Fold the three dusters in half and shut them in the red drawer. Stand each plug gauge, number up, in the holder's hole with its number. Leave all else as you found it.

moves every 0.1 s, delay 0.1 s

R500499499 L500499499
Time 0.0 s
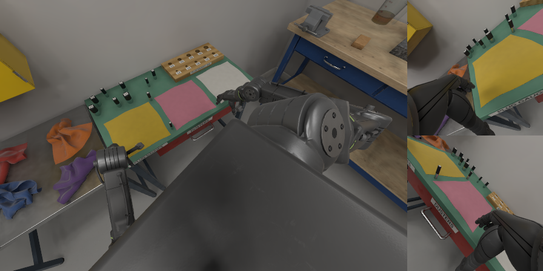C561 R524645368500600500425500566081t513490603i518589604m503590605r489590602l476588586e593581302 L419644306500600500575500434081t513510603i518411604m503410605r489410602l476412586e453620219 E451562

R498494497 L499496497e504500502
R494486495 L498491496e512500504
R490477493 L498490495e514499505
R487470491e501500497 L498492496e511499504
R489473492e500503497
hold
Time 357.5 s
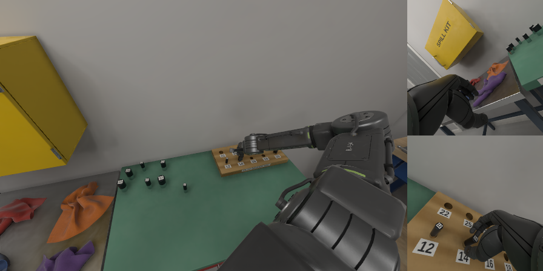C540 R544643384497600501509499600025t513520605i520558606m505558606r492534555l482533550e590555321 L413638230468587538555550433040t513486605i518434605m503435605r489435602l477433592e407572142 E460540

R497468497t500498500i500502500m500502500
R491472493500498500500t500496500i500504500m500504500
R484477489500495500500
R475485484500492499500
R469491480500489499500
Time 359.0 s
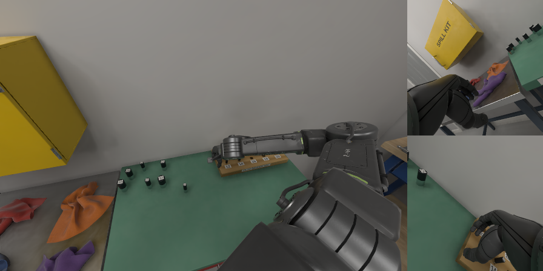C540 R511631364499600500474499597033t513517605i520562606m505562606r492534556l482533550e588565322 L413638230468587538555550433040t513486605i518434605m503435605r489435602l477433592e407572142 E460540

R454499472500486500500
R455499472500486500500
R457499472500486500500
R459499473500487500500
R460499474500487500500
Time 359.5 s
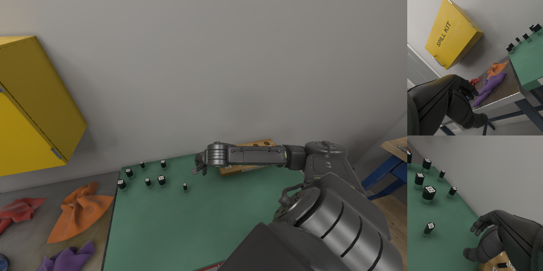C540 R494631354499600500457500590033t513517605i520562606m505562606r492534556l482533550e580581323 L413638230468587538555550433040t513486605i518434605m503435605r489435602l477433592e407572142 E460540

R462500476500488500500
R467503479500489500500
R473508482500491500500
R482515488
R490520492
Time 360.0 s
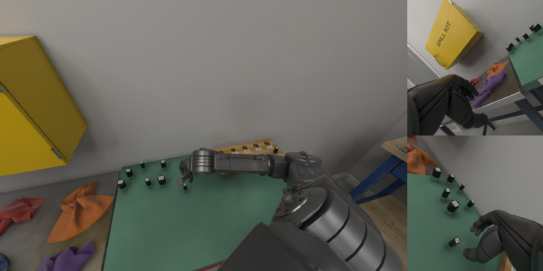C540 R481632346500600500444500583033t513517605i520562606m505562606r492534556l482533550e570592324 L413638230468587538555550433040t513486605i518434605m503435605r489435602l477433592e407572142 E460540

R496518496
hold
hold
hold
hold
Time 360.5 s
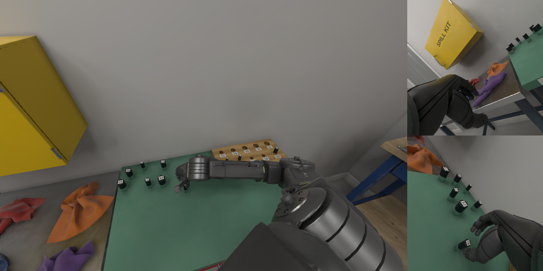C540 R478637344500600500442500581033t513517605i520562606m505562606r492534556l482533550e568596322 L413638230468587538555550433040t513486605i518434605m503435605r489435602l477433592e407572142 E460540

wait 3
R501500500
hold
hold
R501499500
hold
hold
R501502499t500503500i500498500m500498500
R501506500t500508499i499496499m500496499r500500499l500500499
R501510500t500502500i500498500m500499500r500499500l500499500
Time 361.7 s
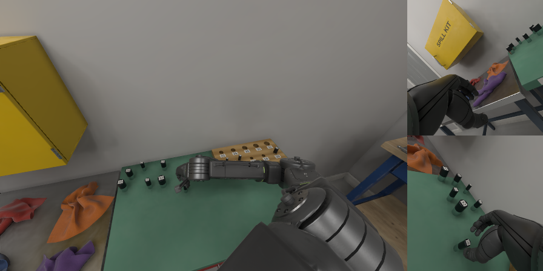C540 R478638344500600500442500581031t513518605i520561606m505561606r492534556l482533550e568596322 L413638230468587538555550433040t513486605i518434605m503435605r489435602l477433592e407572142 E460540

R501512500t500506499i500497499m500497499r500500499l500500499
R501513500t500498500i500500501m500499500r500500501l500500501
R502514500
R502513500i500501500
R501511500
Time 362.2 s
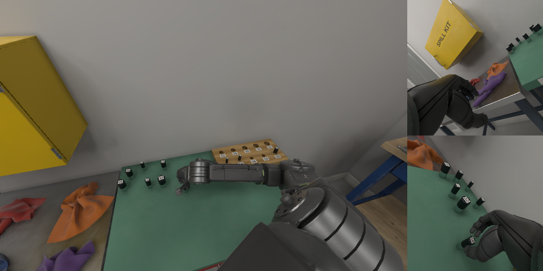C540 R478643345500600500442500581026t513520604i520559606m505559605r492534556l482533550e568597321 L413638230468587538555550433040t513486605i518434605m503435605r489435602l477433592e407572142 E460540

R501507500
hold
R501502499
hold
hold
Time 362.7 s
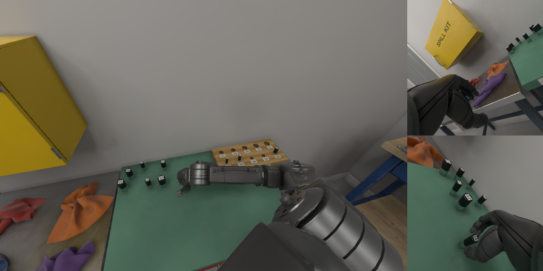C540 R478645345500600500442500581027t513520604i520559605m505559605r492534556l482533550e568598320 L413638230468587538555550433040t513486605i518434605m503435605r489435602l477433592e407572142 E460540

hold
Rt500502500i500498500m500498500
Rt500504500i500496500m500495500
Ri500496500
Rt500504500i500496500m500495500
Rt500503500i500496500m500495500
Rt500503500i500496500m500495500
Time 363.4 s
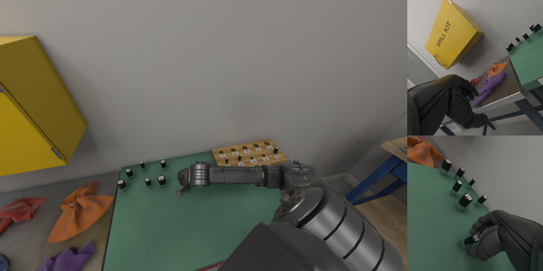C540 R478645344500600500442500581019t513523604i520555605m505554605r492534556l482533550e568598320 L413638230468587538555550433040t513486605i518434605m503435605r489435602l477433592e407572142 E460540

Rt500503500i500496500m500495500
Rt500503500i500496500m500495500
Rt500499500i500495500m500500499
Ri500495500m500501499
Rt500504499i500499499m500497499r500500499
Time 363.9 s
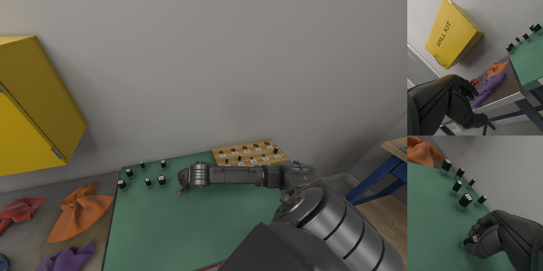C540 R481649343500600500441500581012t513525605i520550605m506549606r492534556l482533550e571602320 L417642228468587538556550434040t513486605i518434605m503435605r489435602l477433592e412576140 E460540

Rt501510498i499499499m500494499r500500498l501500498
Rt501509498i499500499m500495499r500500497
Ri499498499
Rm499495498r500500498l500500498
Rr500500498l500500498
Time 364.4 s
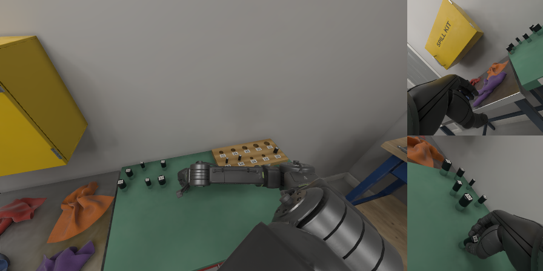C540 R478645345500600500442500581010t513526604i520549605m506549606r492534553l482533548e568598320 L413638230468587538555550433040t513486605i518434605m503435605r489435602l477433592e407572142 E460540

Rr500500498
Rr500500498l500500498
Rr500500498
R500498500l500501498
R500490500
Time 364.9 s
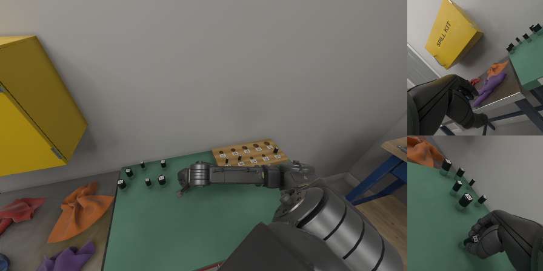C540 R478645345500600500442500581010t513526604i520549605m505548606r492533550l482533545e568598320 L413638230468587538555550433040t513486605i518434605m503435605r489435602l477433592e407572142 E460540

R501482500t500507498r500501499e501491507
R502474500
R504471501
R510473504500503500500
R517476508500506500500t499509498i500496499m500494497r500501499l500501499
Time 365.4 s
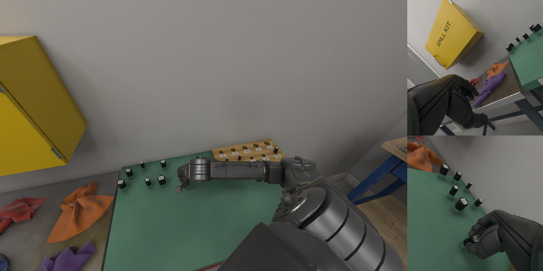C540 R479638345500600500442500581010t513526604i520549605m505548606r492534549l482534544e569595322 L413638230468587538555550433040t513486605i518434605m503435605r489435602l477433592e407572142 E460540

R526482512500509500500t499510497
R531486514500510500500i499496499m500493497r500501498l500501499
R536487517500512500500
R538488518500512500500
R539488519500513500500
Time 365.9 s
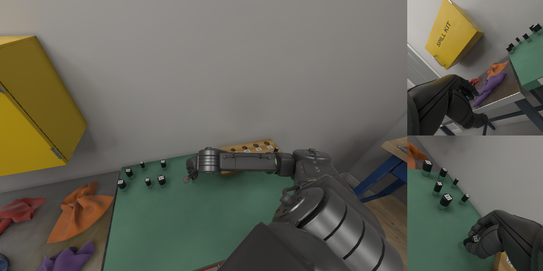C540 R489632350499600500452500588009t513527604i520549605m506548606r492535547l482535543e575588323 L413638230468587538555550433040t513486605i518434605m503435605r489435602l477433592e407572142 E460540

R541488520500513500500
R542488521500514499500
R543487521500514499500
R543488522500515499500
R544489522500515500500
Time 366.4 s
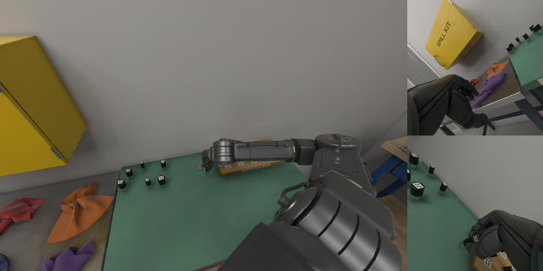C540 R504628357500600500468500595009t513527604i520549605m506548606r492535547l482535543e585573322 L413638230468587538555550433040t513486605i518434605m503435605r489435602l477433592e407572142 E460540

R544491523500515500500
R545492523500514500500
R545493524500513500500
R546494524499512500500
R546495525499512500500
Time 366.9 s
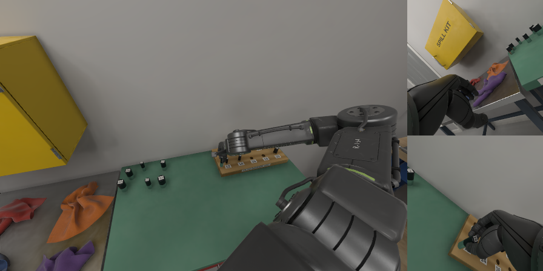C540 R521625366499600500486500599009t513527604i520549605m506548606r492535547l482535543e590552321 L413638230468587538555550433040t513486605i518434605m503435605r489435602l477433592e407572142 E460540

R546497524499512500500i500497499m499492496r499501500
R545497525500512500500
R544498524500511500500
R544498524500511500500
R543499523499511500500
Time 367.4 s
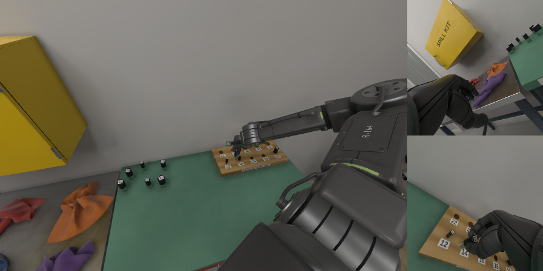C540 R537624376499600499501501600009t513527604i520549605m505548605r491536547l482535543e590537319 L413638230468587538555550433040t513486605i518434605m503435605r489435602l477433592e407572142 E460540

R542498523499511499500
R540499522499511499500
R539498522500510499500
R537500520500510500500
R532504517500508500500
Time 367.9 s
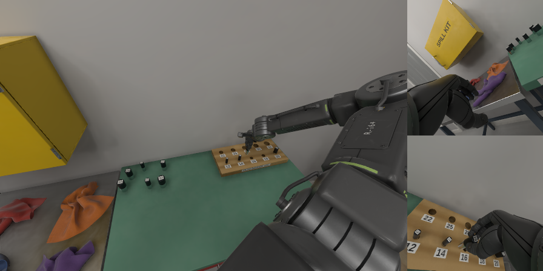C540 R553624384499600497515503599009t513527604i520549605m505548605r491536547l482535543e589533318 L413638230468587538555550433040t513486605i518434605m503435605r489435602l477433592e407572142 E460540

R525510513500507500500
R517518509
R510524505
R505527502
R502527500
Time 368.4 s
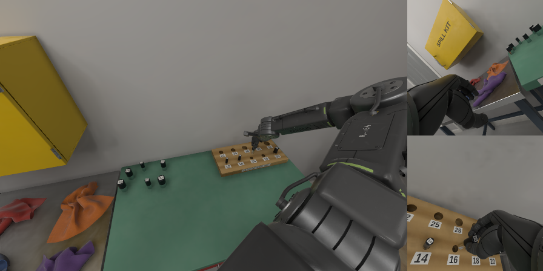C540 R561630389498600497522503598009t513527604i520549605m505548605r491536547l482535543e590537319 L413638230468587538555550433040t513486605i518434605m503435605r489435602l477433592e407572142 E460540

R500521499
hold
hold
hold
hold
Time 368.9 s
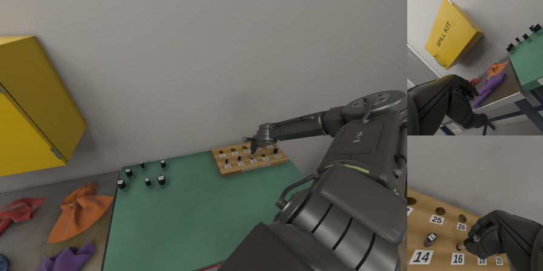C540 R561637389498600497522503598009t513527604i520549605m505548605r491536547l482535543e590543320 L413638230468587538555550433040t513486605i518434605m503435605r489435602l477433592e407572142 E460540

hold
hold
hold
R499498499
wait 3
R500501498502500499500
R501503497503500498500
R501504497
R500504498502500499500
